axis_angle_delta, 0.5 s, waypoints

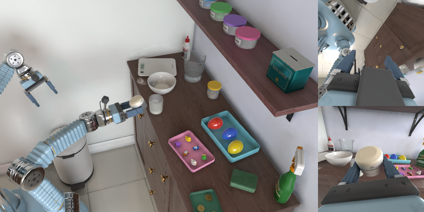R 428 -448 917, 56 -83 7, -81 -52 27, 66. L 409 -11 903, 1 -40 -92, 76 -59 27, 88. Camera -472 -723 1804, 71 14 -69, 20 -98 1

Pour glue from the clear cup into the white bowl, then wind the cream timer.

right position: -6.0 8.9 -1.3; rotation: -0.52 0.53 0.67 38.7; gripper: 5.5
left position: -2.3 -15.6 4.0; rotation: -0.43 0.50 0.75 48.4
